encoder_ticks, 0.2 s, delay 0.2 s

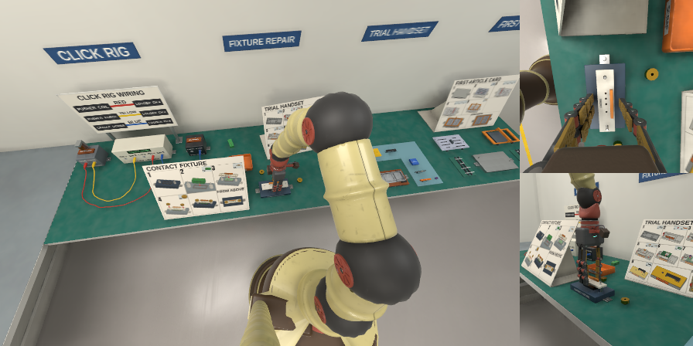R joints -22 18 39 97 0 26 -85, 493 190 62, 0 0 -100, 96 29 0, 51. Torso joints 265. Base. Camera 44 204 939, 49 7 -87, 15 -99 0
1796,2254,2488,3157,2051,2341,1083,51,265,0,0,2048

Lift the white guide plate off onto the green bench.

1796,2254,2488,3157,2051,2341,1083,25,265,0,0,2048
